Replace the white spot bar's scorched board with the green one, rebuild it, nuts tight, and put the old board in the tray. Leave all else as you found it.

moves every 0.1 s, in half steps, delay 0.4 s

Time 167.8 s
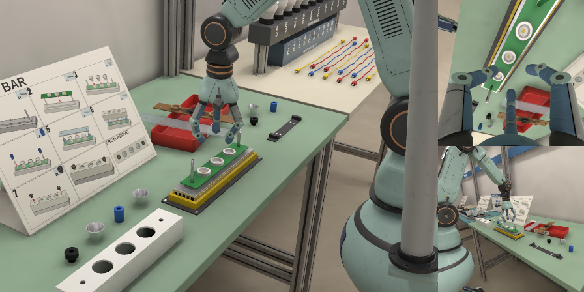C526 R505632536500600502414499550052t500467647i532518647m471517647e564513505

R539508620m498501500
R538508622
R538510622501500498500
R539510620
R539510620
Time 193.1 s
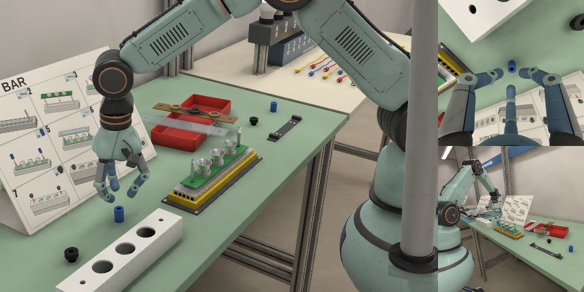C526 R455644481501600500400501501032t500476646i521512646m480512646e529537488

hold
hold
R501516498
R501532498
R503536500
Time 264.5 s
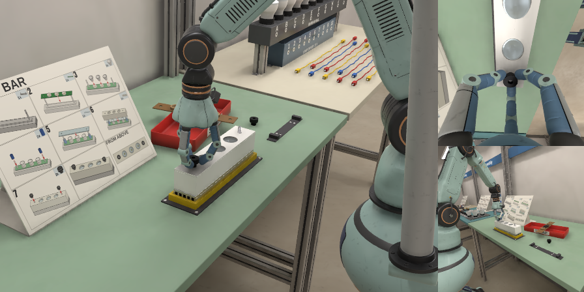C526 R492636505500600500547500412019t500482645i515507645m485510646e557516498

R499498502499610502500
R500498500500612500500
R500498500500612500500
R502498501499612502500i485495493m512489492
R502498501499610502500
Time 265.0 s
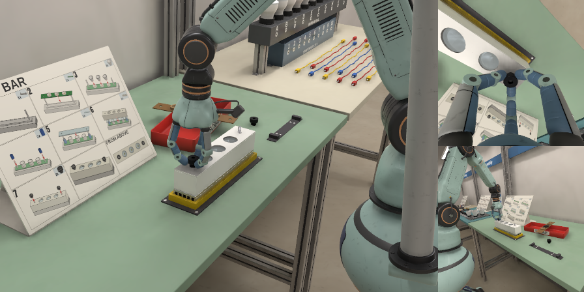C526 R492636505500600500448500414019t500482645i515508645m485510646e557515498

R502498501499612502500
R502498501500612500500
R502498501500610500500
R502498501499610502500
R503498502499612502500i484495492
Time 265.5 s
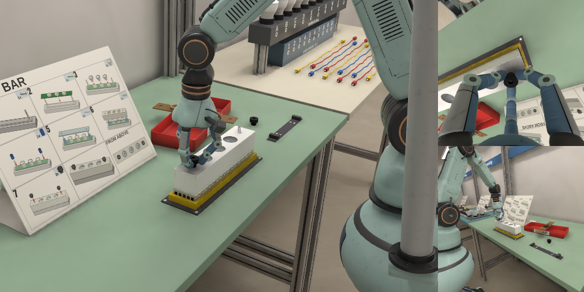C526 R492636505500600500400500501019t500483645i515508646m485510646e557516498

R504498501499612502500
R503500500500612500500
R503498500500610500500
R503498500500610500500
R503500500499610502500
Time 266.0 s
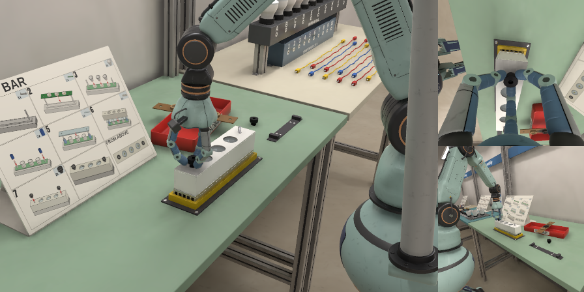C526 R492636505500600500450500587019t500482645i515508646m484509645e557516498

R503498500499612502500
R503498500500610500500
R503500500500610500500
R501498498500604500500
R501498498500566500500i485496492
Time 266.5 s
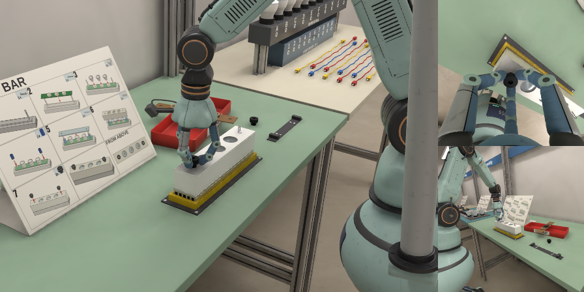C526 R492636505500600500550500587019t500482645i515508646m484509645e557516498

hold
hold
hold
R501498498500504500500t500505498i493498497m507495497
R501498498500506500500t500499500i500499500m501500500
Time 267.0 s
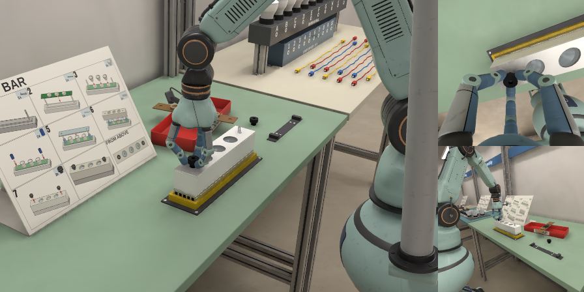C526 R492636505500600500599500515019t500482645i514508646m484509646e557516498

R501498498500500500500t500498500i502501500m498501500
R501500498500486500500t500497500i502502500m497501500
R500500497500450500500
R501500498500412500500
R500500500500394500500
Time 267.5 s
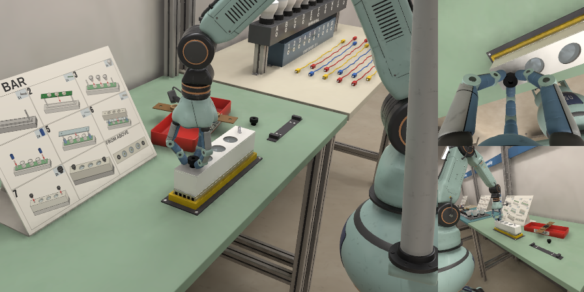C526 R492636505500600500599500511020t500481645i515508646m483509646e557516498

R500500500500388500500t500501500
R500500500501388498500
R500500500501390498500
R500500500500390500500
R500500500500390500500
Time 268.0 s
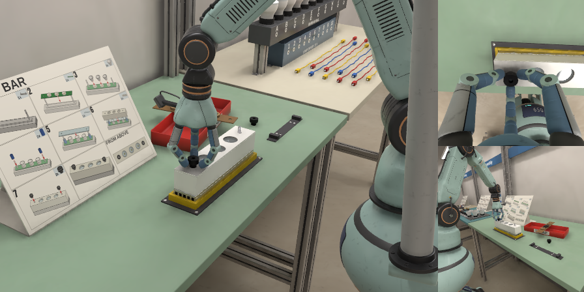C526 R492636505500600500579500562026t500478646i517511646m481510646e557515498

R500500500501388498500
R500500500501388498500
R500500500500392500500
R500500500500390500500
R500500500501388498500
